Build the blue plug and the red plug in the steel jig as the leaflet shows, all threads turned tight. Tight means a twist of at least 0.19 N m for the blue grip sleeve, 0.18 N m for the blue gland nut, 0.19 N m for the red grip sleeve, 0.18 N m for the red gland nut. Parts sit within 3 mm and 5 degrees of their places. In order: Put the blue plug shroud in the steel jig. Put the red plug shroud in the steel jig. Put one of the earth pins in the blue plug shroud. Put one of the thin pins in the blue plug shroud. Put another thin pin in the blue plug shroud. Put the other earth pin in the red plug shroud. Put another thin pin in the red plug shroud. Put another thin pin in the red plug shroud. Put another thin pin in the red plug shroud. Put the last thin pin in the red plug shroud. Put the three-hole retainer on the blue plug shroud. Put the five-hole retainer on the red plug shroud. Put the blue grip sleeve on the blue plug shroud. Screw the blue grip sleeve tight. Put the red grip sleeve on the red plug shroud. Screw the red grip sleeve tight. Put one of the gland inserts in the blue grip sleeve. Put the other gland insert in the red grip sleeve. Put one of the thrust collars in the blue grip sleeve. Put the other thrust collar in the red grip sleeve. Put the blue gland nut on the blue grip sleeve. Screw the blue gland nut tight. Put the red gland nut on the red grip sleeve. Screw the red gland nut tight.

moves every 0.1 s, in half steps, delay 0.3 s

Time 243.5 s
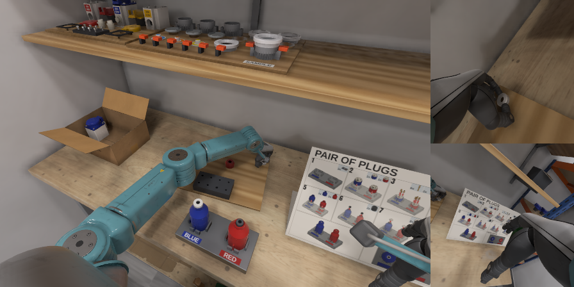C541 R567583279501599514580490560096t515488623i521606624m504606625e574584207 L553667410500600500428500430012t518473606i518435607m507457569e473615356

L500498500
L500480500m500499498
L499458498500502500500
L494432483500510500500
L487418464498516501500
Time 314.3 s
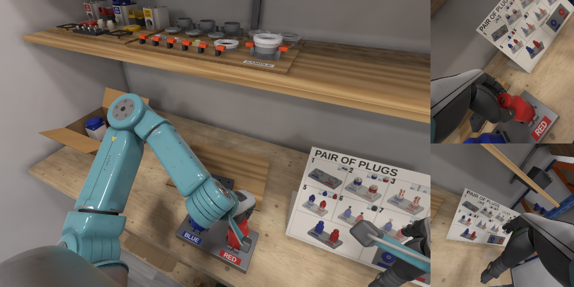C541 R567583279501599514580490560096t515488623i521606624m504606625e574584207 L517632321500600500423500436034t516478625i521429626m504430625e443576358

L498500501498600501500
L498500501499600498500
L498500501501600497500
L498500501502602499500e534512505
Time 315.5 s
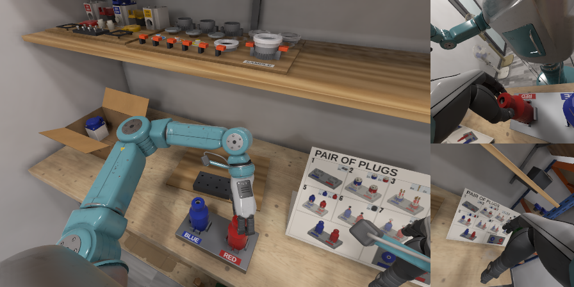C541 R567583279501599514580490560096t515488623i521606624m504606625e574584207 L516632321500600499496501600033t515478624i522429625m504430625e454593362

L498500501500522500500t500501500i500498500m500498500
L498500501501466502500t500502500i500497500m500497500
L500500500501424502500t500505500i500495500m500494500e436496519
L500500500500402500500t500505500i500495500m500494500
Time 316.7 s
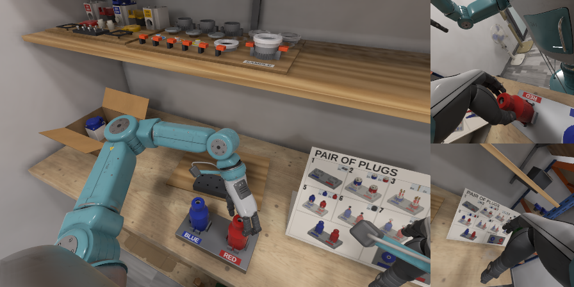C541 R566583279501599514580490560096t515488623i521606624m504606625e574584208 L516632321500600500431499572047t515484625i522422626m504422625e433591363

L502498499500402500500
L502498499500398500500e541450488
L503500501499396498500
L503500501499396498500e582434472
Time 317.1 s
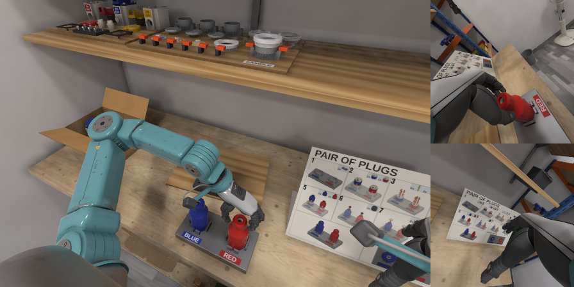C541 R566583279501599514580490560096t515488623i521606624m504606625e574584208 L516632321500600500401500510047t515484625i522422626m504422625e431586361

L503500501500396500500t500498500i499501500m500501500
L503498501500394500500t500494500i499506500m500505500e602436454
L503498501500394500500
L502500499500422500500t500495500i500506500m500505500
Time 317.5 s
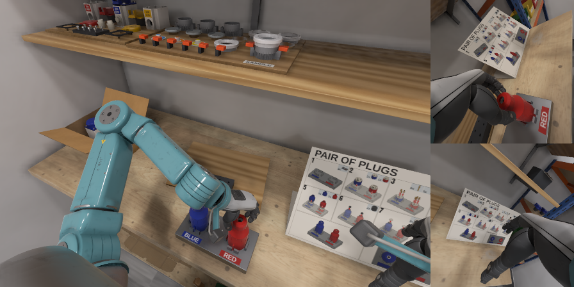C541 R567583279501599514580490560096t515488623i521606624m504606625e574584208 L516632321500600500420500440047t515484625i522422626m504422625e447573356

L500502500500462500500t500499500i500506500m500505500
Lt500501500i500501500m500505500
L498500501500500500500m500505500
Lm500505500
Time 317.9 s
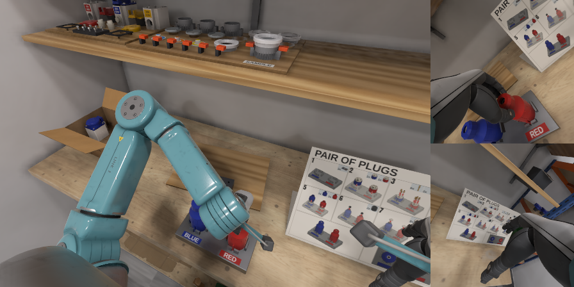C541 R567583279501599514580490560096t515488623i521606624m504606625e574584208 L517632321500600500470500405036t515479625i521428626m504427625e461566348

Lt500495499i500504499m500501499
Lt500491499i500507499m500501499
hold
L499500498500526500500t500491499i500506499m500503499e478504509
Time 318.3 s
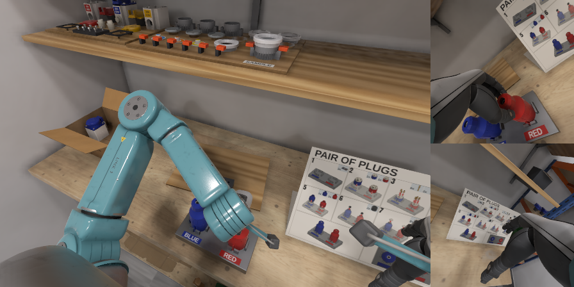C541 R567583279501599514580490560096t515488623i521606624m504606625e574584208 L517632321500600500472500404036t515481625i521429626m504432626e461566348

L499500498500566500500
L500500500500594500500
L498502501500604500500e401556547
L499502498500604500500t501491498i500507498
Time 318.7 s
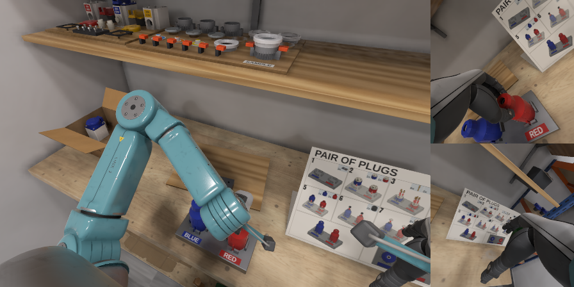C541 R567583279501599515580490560096t515488623i521606624m504606625e574584208 L517632321500600500452500412033t515479625i521430626m504431625e456568351

L499502498498604501500t501489498i500508498m500504499
L498502501498602501500t501488498i500509498
L498502501500600500500
L498502501500596500500e469536509
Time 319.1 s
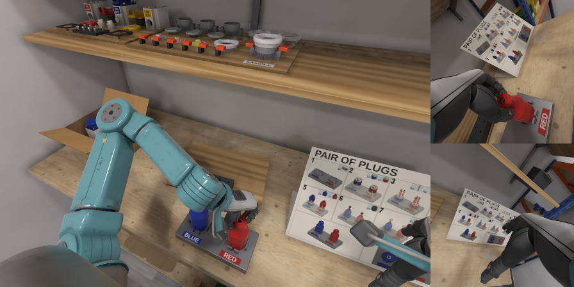C541 R567583279501599515580490560096t515488623i521606624m504606625e574584208 L517632320499600500405500468033t515479624i521430625m504431625e437580360

L498500501500594500500
L498502501500596500500e518528509
L498502501500600500500
L498502501500604500500
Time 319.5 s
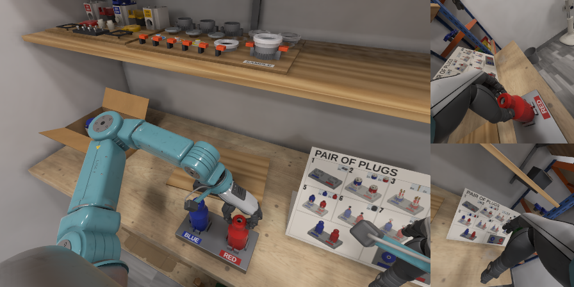C541 R567583279501599515580490560096t515488623i521606624m504606625e574584208 L516632321499600500407500537033t516479625i521430625m504431625e430589362

L498500501500606500500
L500500500500606500500
L500502500500606500500e589500491
L501502502502606499500t500493499i499506499m500502499
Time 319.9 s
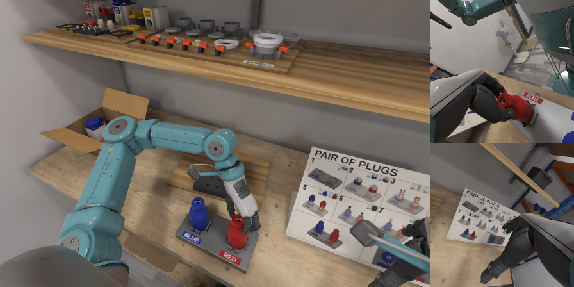C541 R567583279501599514580490560096t515488623i521606624m504606625e574584208 L516632321500600500455500589033t516479625i521430625m504431625e441594363

L500500500502604499500t500498500i500501500m500501500
L500500500500592500500t500501500i500499500m500499500e578498477
L501500502500554500500t500501500i500499500m500498500
L499500503502504499500t500502500i500498500m500498500
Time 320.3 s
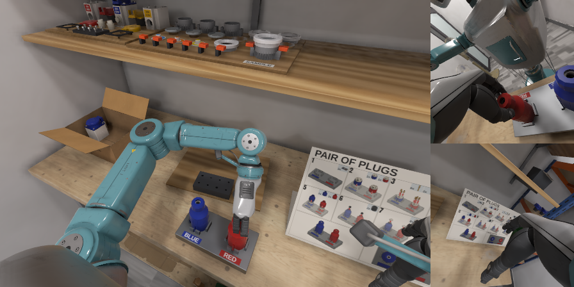C541 R567583279501599514580490560096t515488623i521606624m504606625e574584208 L516632321500600500529500596034t516479625i521430626m504431625e460594360

L498500501502452499500t500502500i500498500m500497500
L498500501501416502500t500506500i500493500m500493500e426498521
L500500500500398500500t500504500i500494500m500493500
L499500498500396500500
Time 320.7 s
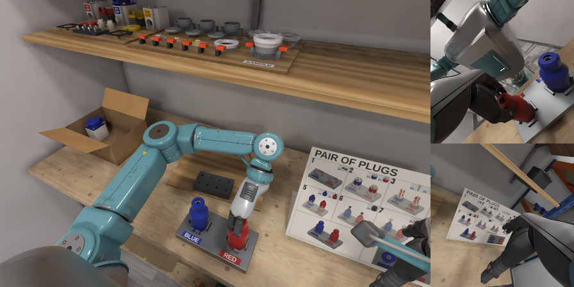C541 R567583279501599514580490560096t515488623i521606624m504606625e574584208 L516632321500600500538500592038t516481625i521427626m504428625e462594359

L499500498500396500500i500499500e407496511
L499500498499396498500
L501500497499396498500
L502500499497396499500
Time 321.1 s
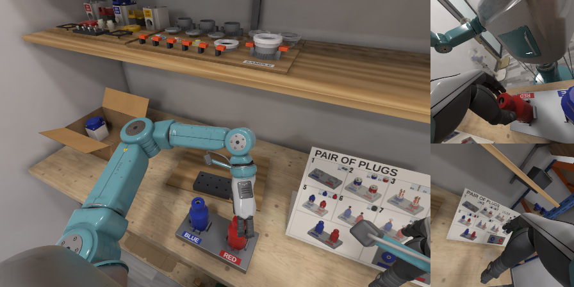C541 R567583279501599514580490560096t515488623i521606624m504606625e574584208 L516632321499600501465499594048t516485625i521421626m504422625e444593363

L502500499497398499500e455480491
L499500498500400500500
L502498499500400500500
L503498501499400498500
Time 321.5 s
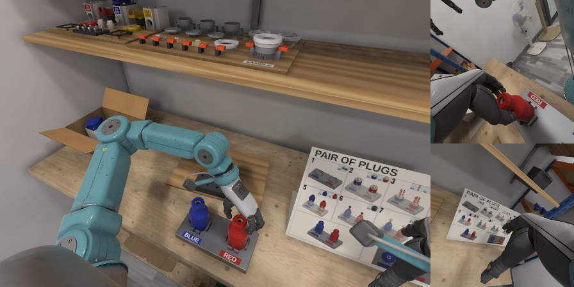C541 R567583279501599514580490560096t515488623i521606624m504606625e574584208 L516632321500600500411500545049t516485625i521421626m504421625e431591362

L503500501499398498500
L503500501500396500500e572436482
L504498500500396500500
L503498501500394500500t499496500i500504500m500503500
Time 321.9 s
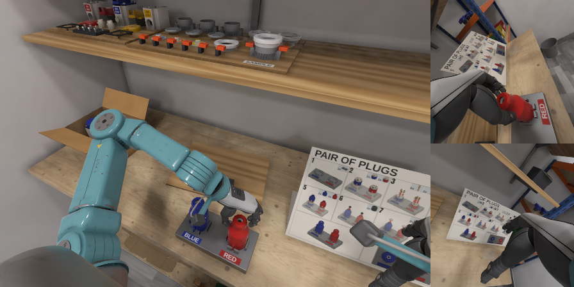C541 R566583279501599514580490560096t515488623i521606624m504606625e574584208 L516632321500600500403500475049t516485625i521421626m504421625e435584361

L502500499499394498500t499494500i500506500m500505500e602446454
L500500500500402500500i500506500m500505500
L500500500500438500500t500495500i500507500m500505500
L500500500500484500500t500495500i500506500m500505500
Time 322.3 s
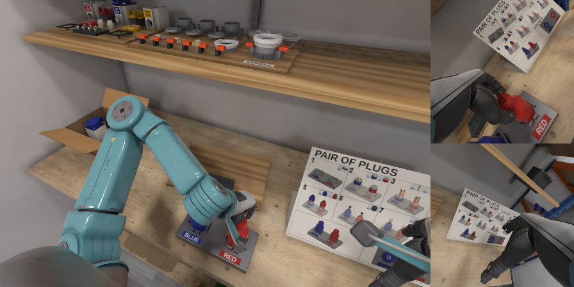C541 R567583279501599514580490560096t515488623i521606624m504606625e574584208 L517632321500600500447500416043t515482625i521425626m504424625e455571353

L500500500500538500500t500500499i500502500m500505500
L500502500500580500500m500506499e429530538
L497502499500600500500t500494499i500505499m500501500
L497500499500604500500t501488498i500508498m500500499
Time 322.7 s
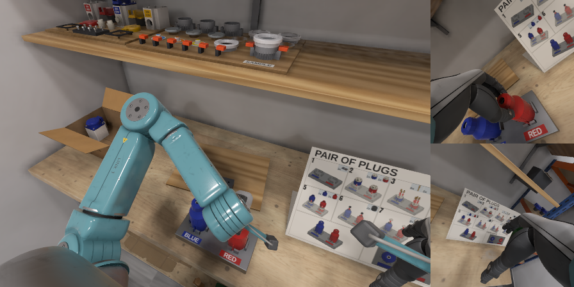C541 R567583279501599514580490560096t515488623i521606624m504606625e574584208 L517632321500600500461500408035t515480625i521429626m504430626e459569351

L499500498500604500500t501484497i499511497m500500499e402566536
L500500500500604500500m501502499
L498500501500602500500t501487498
L498500501500602500500e455542509
